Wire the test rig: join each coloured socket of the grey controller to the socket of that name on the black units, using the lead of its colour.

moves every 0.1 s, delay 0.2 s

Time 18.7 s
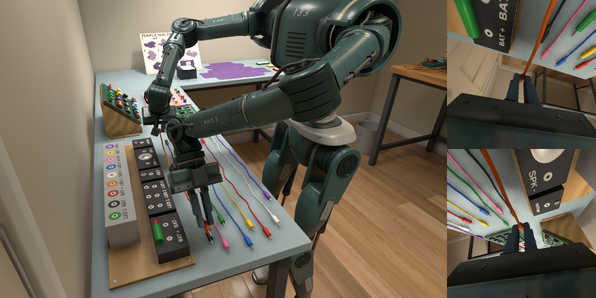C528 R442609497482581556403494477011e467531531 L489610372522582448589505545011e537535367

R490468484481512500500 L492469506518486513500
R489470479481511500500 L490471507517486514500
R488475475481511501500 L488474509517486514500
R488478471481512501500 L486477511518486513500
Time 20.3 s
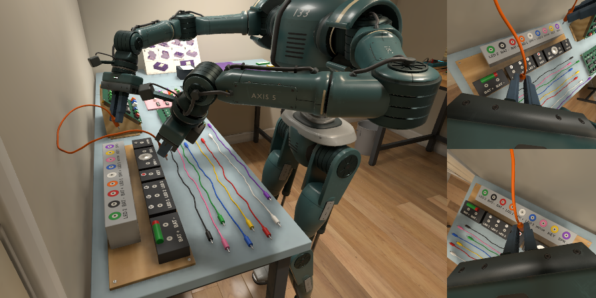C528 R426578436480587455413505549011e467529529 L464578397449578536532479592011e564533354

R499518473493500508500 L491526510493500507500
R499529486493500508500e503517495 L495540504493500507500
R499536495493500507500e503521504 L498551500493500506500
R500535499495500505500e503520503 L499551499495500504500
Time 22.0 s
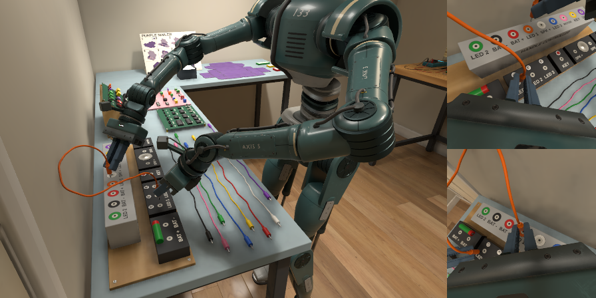C528 R425602415465571439413500549011e472545517 L457613404433571523533500594011e557550360

R500510500 L500508500
R500508500 L500507500
R500505500 L500505500
R500504500 L500504500
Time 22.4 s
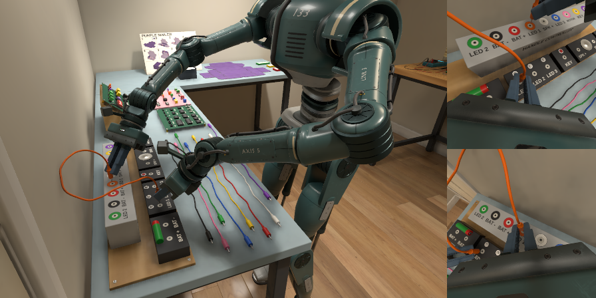C528 R425605415465571439413500549011e473548516 L456615404433571523533500594011e557551360

R500506500 L500505500
R500508500 L501508500
R501512500 L501511500
R501517502502500499500 L502516499499500497500
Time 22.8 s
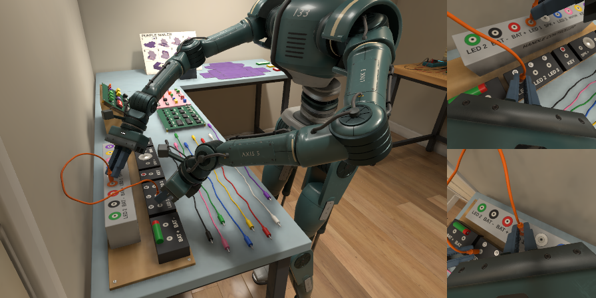C528 R425607415465571439413500549011e473549515 L457618404433571523533500594011e557552361

R502519503504499498500 L503519498499500495500
R503522504505500497500 L505521498499500495500
R503524505505500496500 L506523498499500494500
R503521505 L506521498
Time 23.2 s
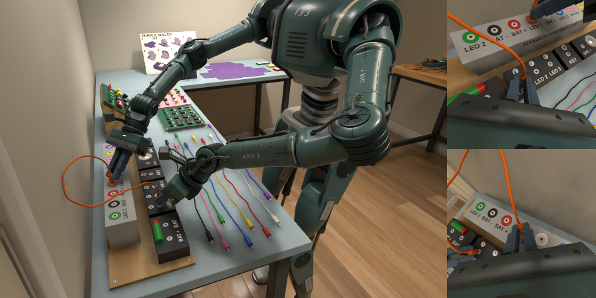C528 R425609415465570438413499549011e474550514 L457619404433571523534501594011e556553361

R503520505 L505519498
R502514503504500498500 L504513498499499496500
R501508502502500498500 L502507499500499497500e498496499
R501504501502500499500 L501503499500500498500e498496499
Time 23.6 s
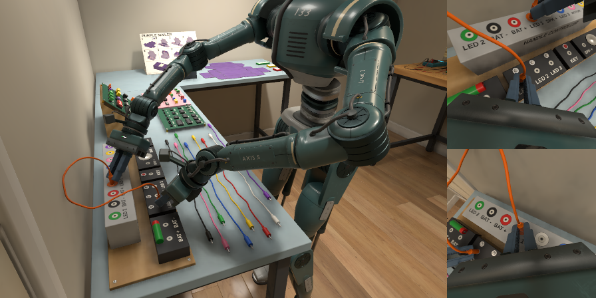C528 R425610415465570438413500549011e475551514 L457621404433570524534501594011e556554362

R500501500501500499500 L500500499500500499500
hold
hold
R501500500500501500511 L500500500500500499511
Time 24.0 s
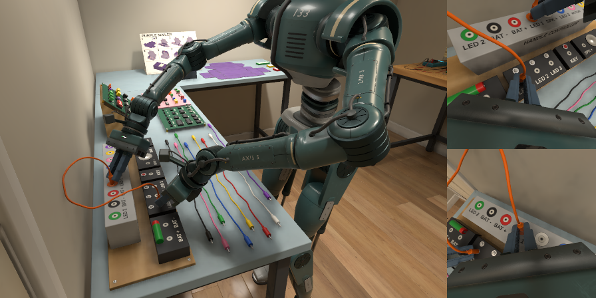C528 R425610415465570438413499549011e474551515 L457621404433570524534501594011e557553361

hold
R500500500
hold
R500499500 L500499500
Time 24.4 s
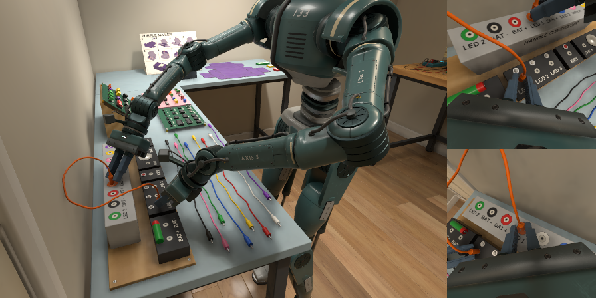C528 R425610415465570438413500549018e474551515 L457621404433571524534500594016e556553361

R501490502e495490504 L502497499
R502479505e492485512 L505493498
R503465505502499500500e491480514 L508489497499500499500
R502455505504498500500e490474510 L509485497497501497500
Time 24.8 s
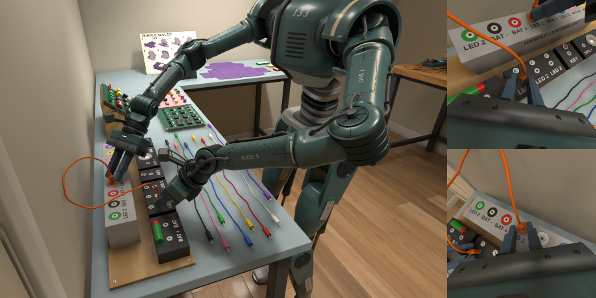C528 R425609415465571439413500549022e473549515 L457620404434571524534500594022e557552361

R501448505510496499500e492465501 L509482496493504493500
R501448507515493499500e495462493 L509482496490507489500
R503458513516492498500e497465495 L508484497489508488500
R505474523516493498500e497475501 L508486497489507488500
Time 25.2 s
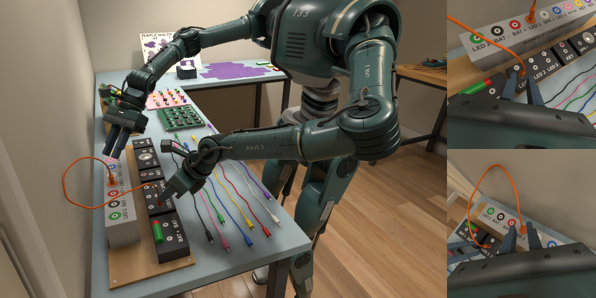C528 R426591418467575443412496547022e469538519 L461614402438575521536503593022e558547358

R507491536518493499500 L511488495488508487500
R508504546520491499506 L514489493486509485506
R509514552523490498500 L518493491484510483500
R510519554524490498500 L520497490483510482500
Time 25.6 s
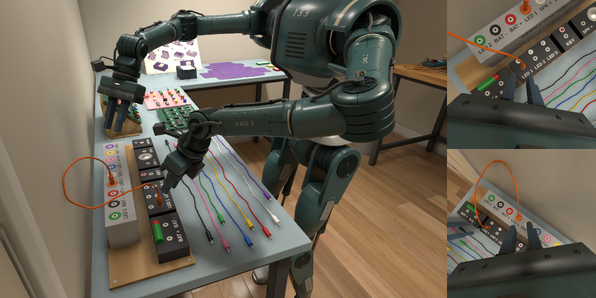C528 R428578425473587458407489536022e468526521 L464608401452587514546511588022e553539358

R511522555525490498500e498494513 L521501489483510482500e489494504
R510523556525489499500e499494511 L521503489483511482500e479489510
R510523556525489499500e499497511 L519504489483511482500
R510523556525490498500e499501508 L518504489483510482500
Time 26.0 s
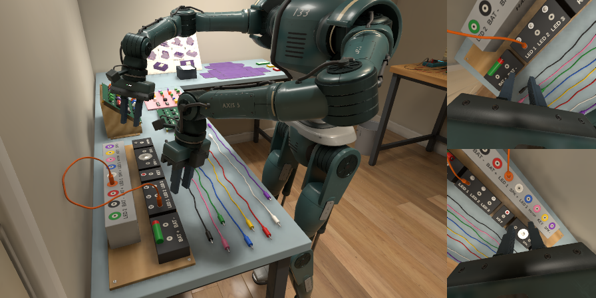C528 R433585451480598490403482515028e467523528 L473606396479598494564518575028e547535361

R510522555526490498500e500501507 L519507491483510482500
R511522554526489498500e500501506 L518508491482511482500
R511522554525489498500 L516510490482511482500
R510522554525490499500 L514512491483510482500
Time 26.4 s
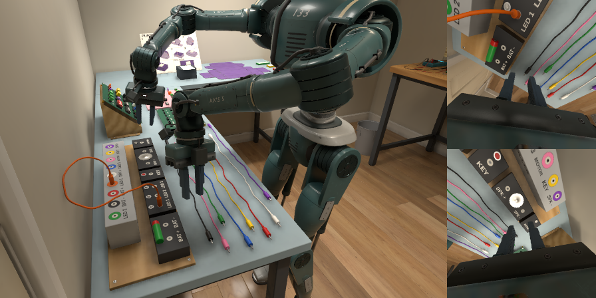C528 R438595475482595524402483492028e467523532 L481608392502595470579516559028e538531366

R510526553525490499500 L513516492483510482500
R509528549523490498500 L510517493484510483500
R506530539516493499500e501515500 L506517495489507488500
R503530528510496499500e501515497 L503515496494504493500
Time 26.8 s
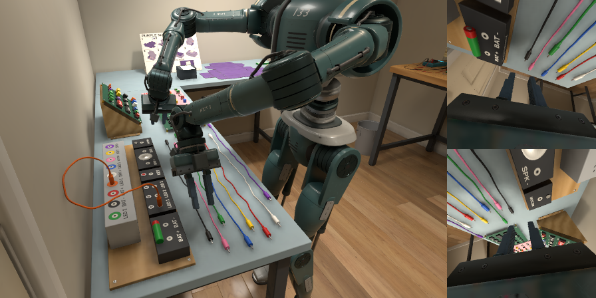C528 R442605499478581554404492472028e467526534 L488613388520581445590507542028e528534375

R501525516 L502511497497502497500
R500520508 L502509498
R499512504 L500504499
R500508502 L500503500
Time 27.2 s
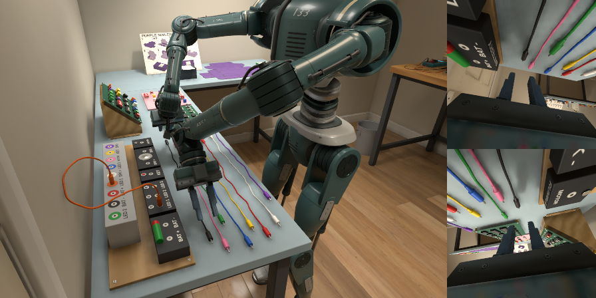C528 R444616511475571566406500465028e467532534 L489619386525571434594500535028e523540381

hold
hold
hold
R500506500501500501494 L500507499500500500494
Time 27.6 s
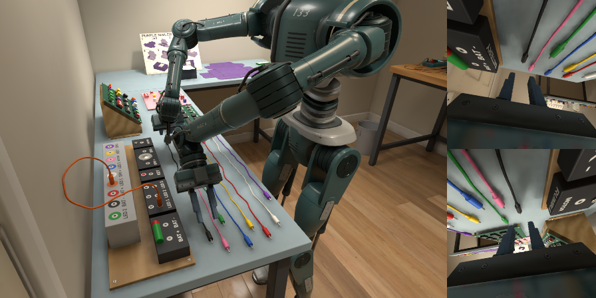C528 R444621513475571566406500465028e467535534 L490621385525570434594500535028e523540382

R500511500 L500513499
R500514500 L500516500501501500500
R500514501e502512498 L499515500
R500513501e503515502 L500514500
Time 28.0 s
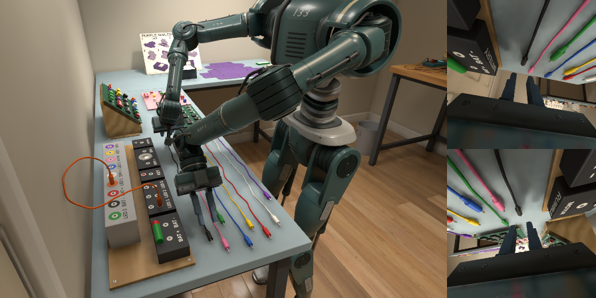C528 R444623513475571566406499465022e467537533 L490624385525570434594500535022e523542382

R500512500e503514501 L500512500
R500510500e502510499 L500510500
R500508500 L500509500
R500507500 L500507500
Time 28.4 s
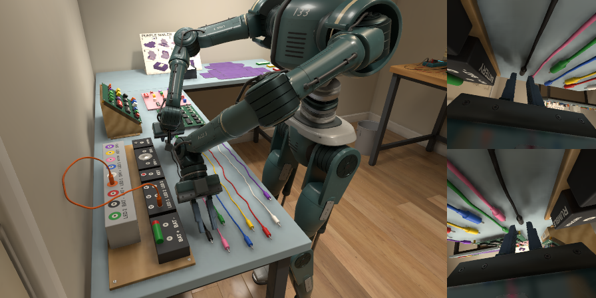C528 R444629513475571566406499465022e469542533 L489630385524571434594500534022e523546384

R500506500 L500506500
R500504500 L500504500
hold
hold
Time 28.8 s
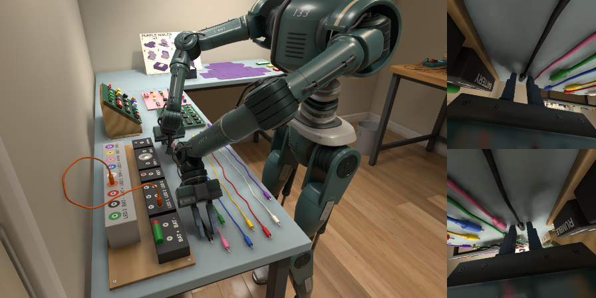C528 R444632513475571566406499465022e469545532 L489633385524571434594500534021e523548385

R500502500500500499478 L500502501500500500478
hold
R500502500500500500500 L501502501501500499500
hold
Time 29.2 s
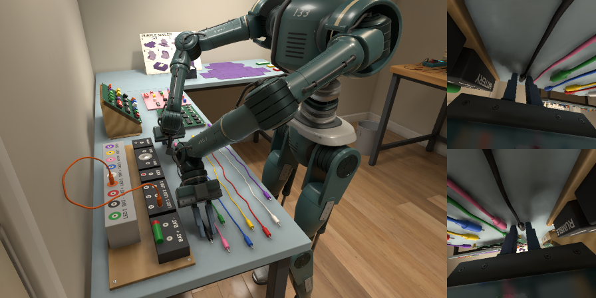C528 R444632513475570566406500465014e469545532 L489633385524571433594501534013e523548386

hold
hold
R501492500 L501492500
R501480500 L501480501501499500500
R500464499496502500500 L500465501503497502500e505475484
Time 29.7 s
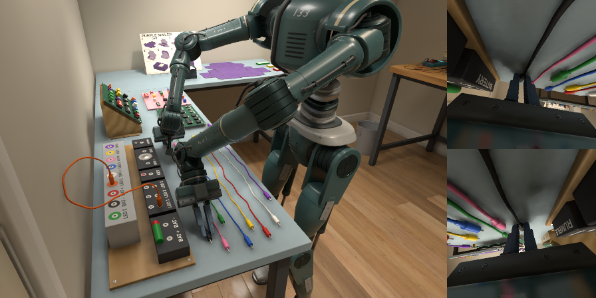C528 R443632513474570567406499465011e469545531 L489633385524571433594500534011e523548386

R501456498493505501500 L500456501506495504500e508467479
R500452497488509501500 L500452501511491509500
R499453495483512501500 L500453502515488512500
R496456491481513502500e502472533 L498456501518486513500
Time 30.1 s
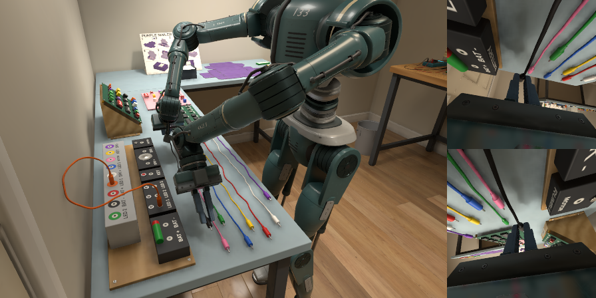C528 R444619512476574563405497468011e467535538 L489620386524575438593501538011e525538379

R494460487481513502500e504477526 L496460500518486513500e518487483
R491464481481513501500e504483520 L493465500518485514500e532485477
R489468475480513501500e503489513 L492468500518486515500e533488478
R489471469480512502500e502492506 L491471500518486514500e530492482
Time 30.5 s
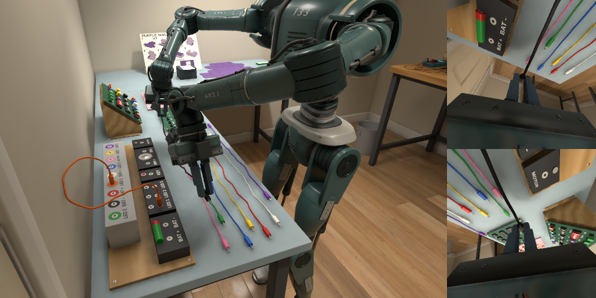C528 R443602509483586547402489484011e468524552 L489602386519590460584506553011e537527366

R489474463480512502500e500495500 L489475500518486513500e529496487
R488478456480513502500e499497493 L487479500518486514500e526500487
R489482450480513502500e497499485 L486482500518486514500e525500489
R491485444481513502500e496502479 L485485500518486514500e524503492
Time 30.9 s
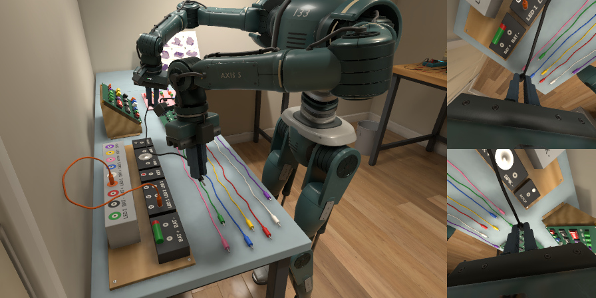C528 R439588498487596523401485507011e469520555 L485588386505599489570505571011e550524358

R492488439481512502500e496503474 L484487501518486514500
R494492436481512502500 L485491501517487513500
R495494434481511502500 L486494501517487513500
R497498434482511502500 L486496502516488512500
